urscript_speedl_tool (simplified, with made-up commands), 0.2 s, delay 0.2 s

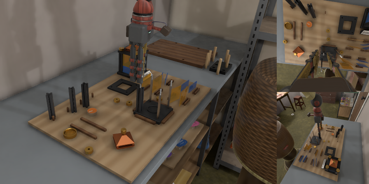R 20 368 760, 0 100 0, 40 0 92, 31. Camera 546, 2 50 87, 100 -5 0

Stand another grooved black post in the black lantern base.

speedl(in_tool([0.230, -0.057, -0.002, 0.00, -0.03, -0.64]), a=5)
rq_move(195)
